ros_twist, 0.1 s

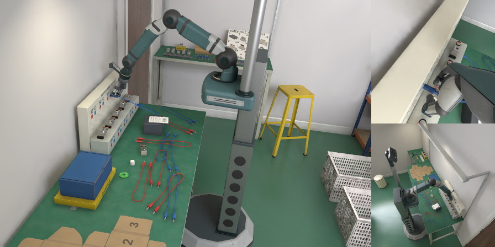R 682 -8 986, 30 58 -76, 6 -80 -59, 19, tips 17 23 107, 17 68 108, 6 44 70. Base. Camera -49 1718 1824, 15 -87 -47, -97 -21 8

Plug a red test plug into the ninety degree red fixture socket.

twist: {linear: {x: -0.040, y: -0.042, z: 0.072}, angular: {x: 0.00, y: 0.00, z: -0.08}}
gripper: {position: 0.026}
thumb: {thumb_x: 0.000, thumb_y: 0.000, thumb_z: 0.000}
index: {index_x: 0.000, index_y: 0.000, index_z: 0.000}
middle: {middle_x: 0.000, middle_y: -0.007, middle_z: 0.012}
cmd_vel: {linear: {x: 0.000, y: 0.000}, angular: {z: 0.00}}
